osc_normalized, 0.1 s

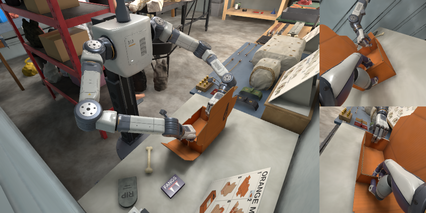R 523 -121 821, -17 9 -98, 41 91 2, 0, tips 15 37 105, 19 53 107, 7 46 62, -11 43 56, -22 41 50. L 548 106 830, 1 -29 -96, 1 96 -29, 14, tips 15 -29 123, 22 -58 122, 6 -58 121, -10 -44 57, -21 -40 55. Base. Camera 838 -639 1555, -51 56 -65, 77 64 -5

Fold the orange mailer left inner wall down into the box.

[0.000, 0.000, 0.000, 0.000, 0.000, 0.000, 1.00, 0.000, 0.000, 0.000, 0.000, 0.000, 0.000, 0.000, 0.000, 0.000, 0.000, 0.000, 0.000, 0.000, 0.000, 0.000, -0.002, 0.012, -0.002, 0.000, 0.000, 0.000, 1.00, 0.000, 0.000, 0.000, 0.003, 0.015, 0.000, 0.000, 0.000, 0.000, -0.001, -0.002, -0.009, -0.002, -0.007, -0.009, 0.000, 0.000, 0.000]
